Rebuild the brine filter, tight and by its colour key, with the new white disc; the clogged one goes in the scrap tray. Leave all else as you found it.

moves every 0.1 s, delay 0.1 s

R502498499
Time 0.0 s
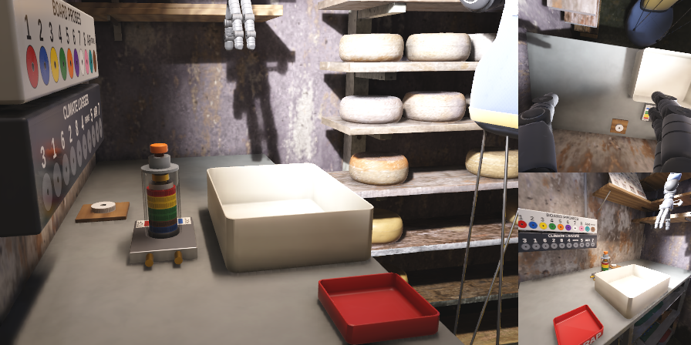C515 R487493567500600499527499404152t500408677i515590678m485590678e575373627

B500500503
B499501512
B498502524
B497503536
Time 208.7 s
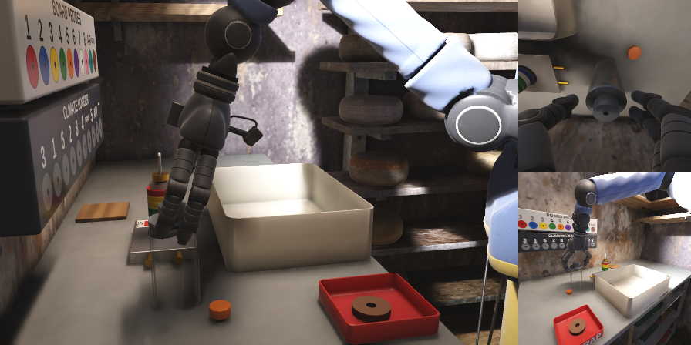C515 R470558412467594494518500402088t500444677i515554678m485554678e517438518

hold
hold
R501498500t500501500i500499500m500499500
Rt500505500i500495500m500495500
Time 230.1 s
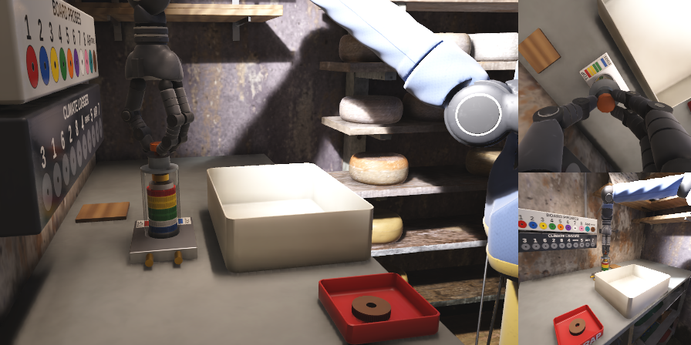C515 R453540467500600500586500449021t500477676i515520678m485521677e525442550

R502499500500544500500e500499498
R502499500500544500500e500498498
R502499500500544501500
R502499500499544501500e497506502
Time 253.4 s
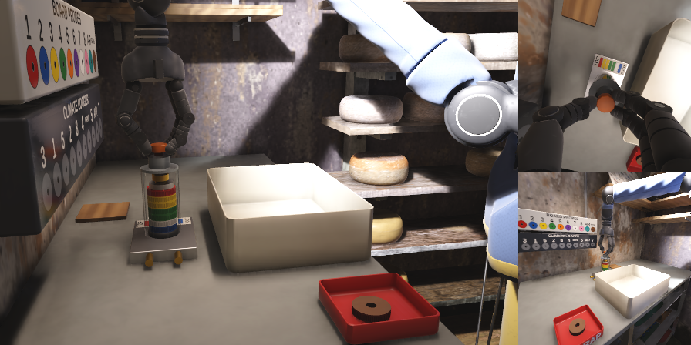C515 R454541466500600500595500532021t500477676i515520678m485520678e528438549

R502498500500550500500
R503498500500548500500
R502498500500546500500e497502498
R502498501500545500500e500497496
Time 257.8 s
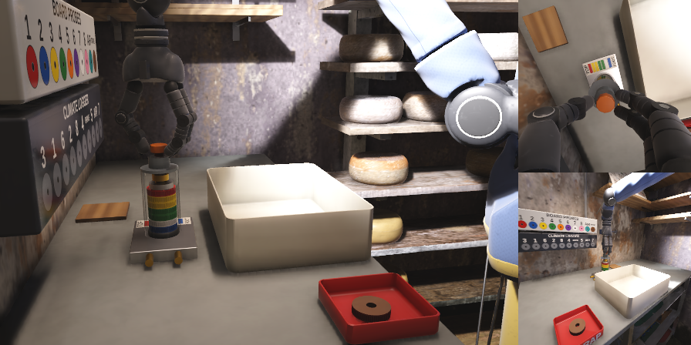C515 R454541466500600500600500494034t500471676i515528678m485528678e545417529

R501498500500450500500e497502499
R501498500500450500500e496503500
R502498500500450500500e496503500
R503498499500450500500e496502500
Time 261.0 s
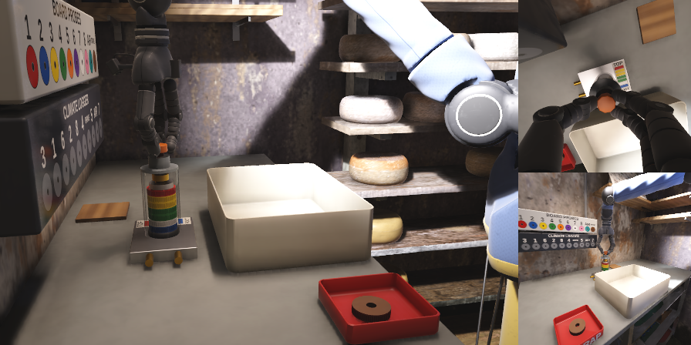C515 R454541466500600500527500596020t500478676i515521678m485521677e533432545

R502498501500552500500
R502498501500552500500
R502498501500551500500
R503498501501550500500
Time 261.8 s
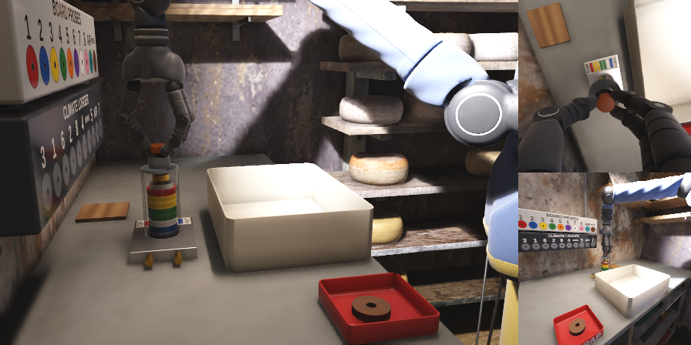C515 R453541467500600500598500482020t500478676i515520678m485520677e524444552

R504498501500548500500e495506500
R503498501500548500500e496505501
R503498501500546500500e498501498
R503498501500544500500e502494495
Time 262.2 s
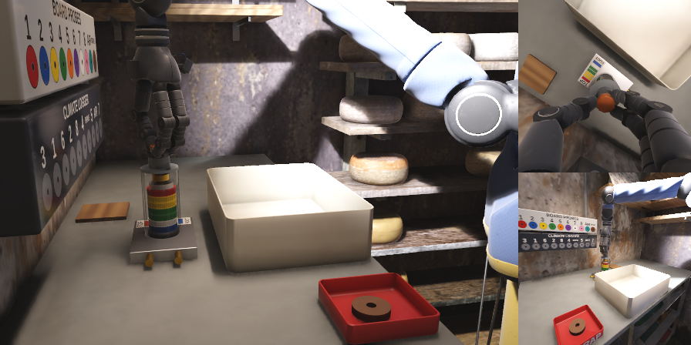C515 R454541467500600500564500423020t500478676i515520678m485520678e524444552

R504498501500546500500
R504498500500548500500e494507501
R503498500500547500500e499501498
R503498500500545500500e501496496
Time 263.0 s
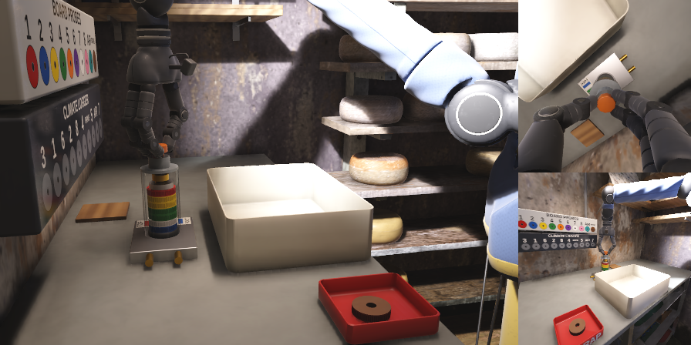C515 R454541467500600500441500420020t500478676i515520678m485521678e524444552

R503498499500548501500
R501498501500488500500
Ri500489496m500483494
hold
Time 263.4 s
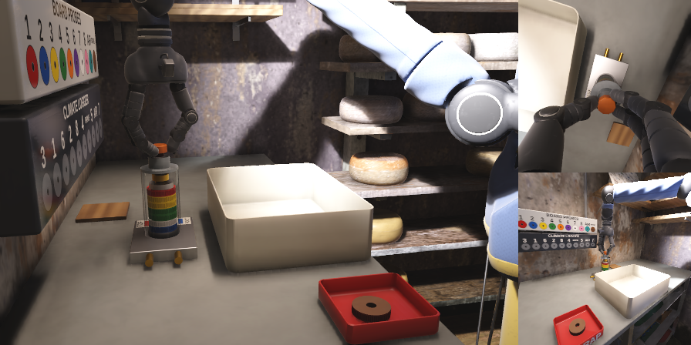C515 R455541466500600500412500453019t500479676i515518678m485523678e525444552

hold
hold
R501499501500500500500
hold
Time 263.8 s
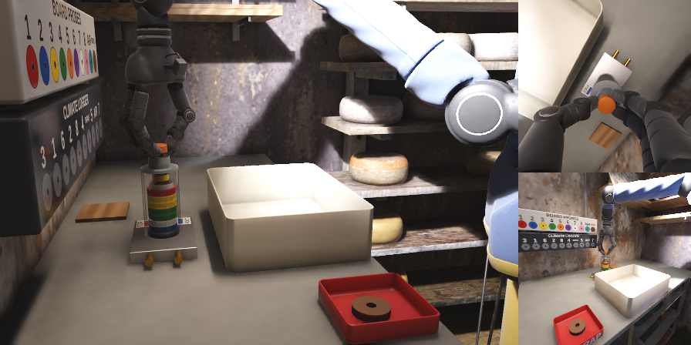C515 R455541467500600500423500436019t500479676i515519678m485522678e526442551

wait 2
Rt500512496i500491497m500488496
R501498501t500504499i500497499m500496499
Rt500499500i500501500m500501500
Rt500498500i500502500m500502500
Rt500497500i500503500m500503500
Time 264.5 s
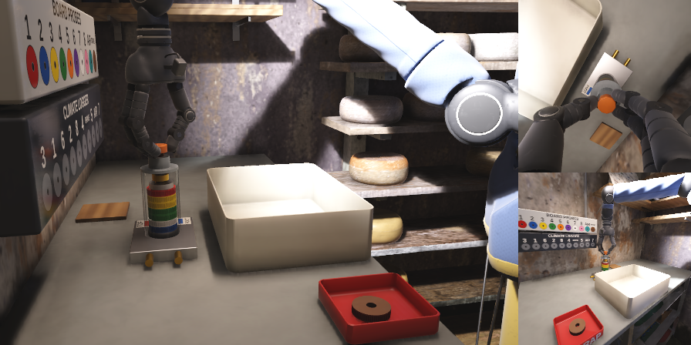C515 R455541467500600500423501436022t500478676i515521678m485524678e526442551

Rt500496500i500504500m500504500
Rt500487500i500514500m500512500
Rt500480500i500525499m500519500
Rt500481500m500517499
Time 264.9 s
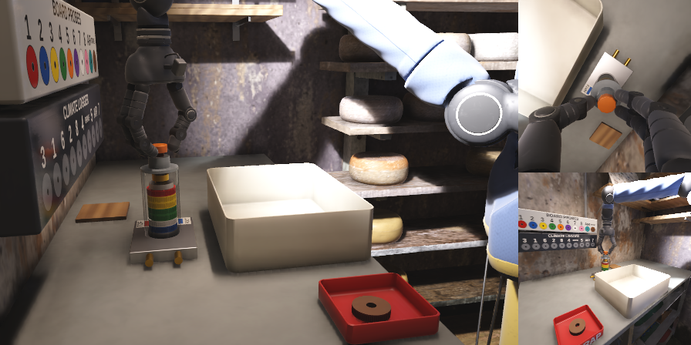C515 R455541467500600500423501436038t500470676i515529678m485531678e526442551

Ri500513500m500511500
Rt500494500i500503500
Rm500502500
hold
hold
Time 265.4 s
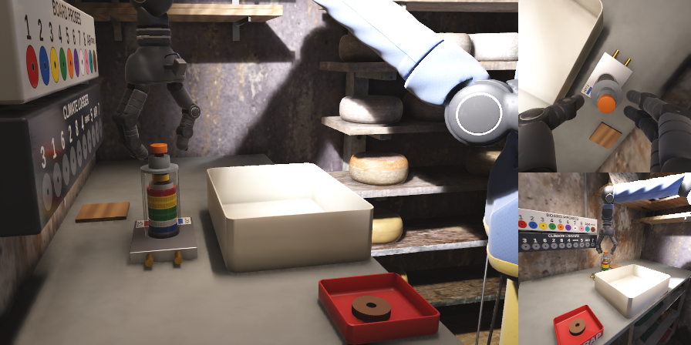C515 R455541467500600500424501435070t500453676i515546678m485546678e526442551

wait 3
R501493500e502496497
R501485500500499500500e508487493
R504477501e517478490
R509473502500499501500e524472489
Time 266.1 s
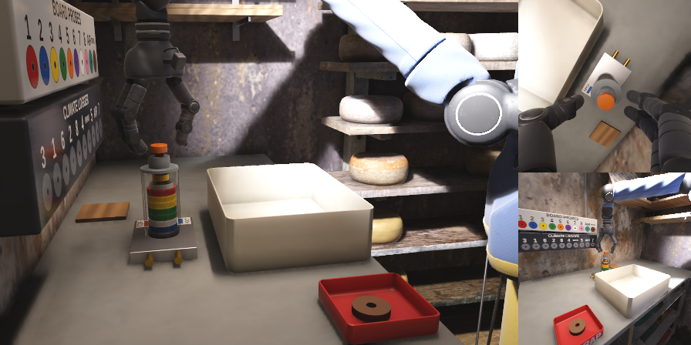C515 R455538467500600500424501435070t500453676i515546678m485546678e528439549

R520476504500498501500e528474497
R531481506500497500500e525484510
R537486508499497500500e520493519
R536488508499497500500
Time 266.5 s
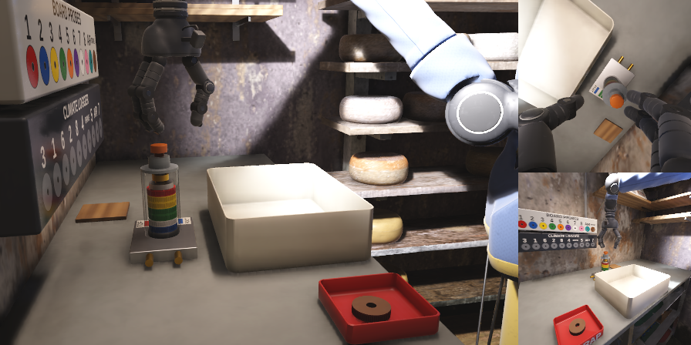C515 R464529469500600500426500432070t500453676i515546678m485546678e539428549

R529491506500497500500
R519494503
R509496501
R504498500
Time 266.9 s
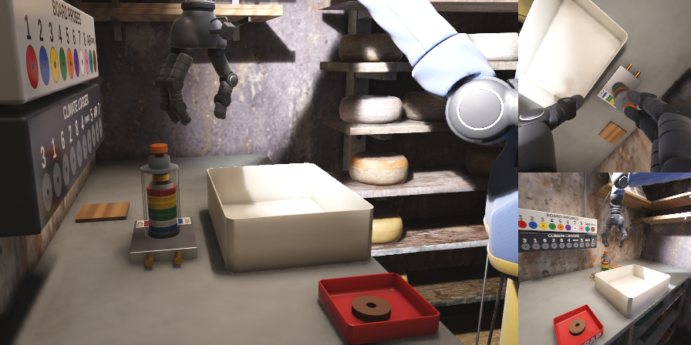C515 R474526471499600500428499430070t500453676i515546678m485546678e546427556

hold
hold
hold
hold
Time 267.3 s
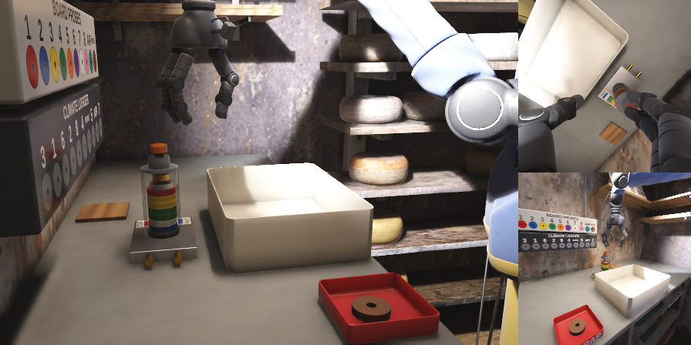C515 R474526471499600500428500430070t500453676i515546678m485546678e547427556

hold
hold
hold
hold
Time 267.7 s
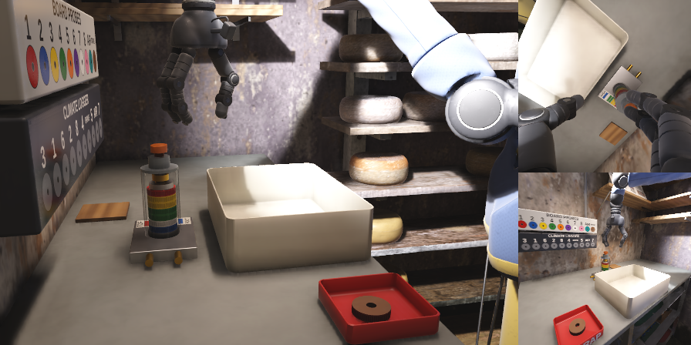C515 R474526471500600500428500430070t500453676i515546678m485546678e547427556

hold
hold
hold
hold
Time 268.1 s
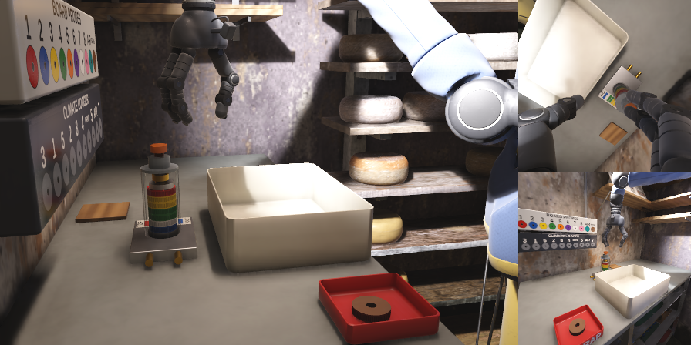C515 R474526471500600500428500430070t500453676i515546678m485546678e547427556

done
